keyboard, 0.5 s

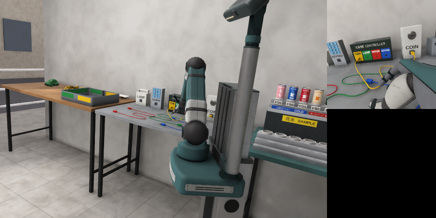R 120 399 1694, -54 62 56, 70 -4 71, 20, tips 15 22 124, 15 72 125, 6 43 74. Base. Camera 1293, 2 22 98, 100 -9 0

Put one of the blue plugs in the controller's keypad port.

> d31 f40 w84 e3 j1
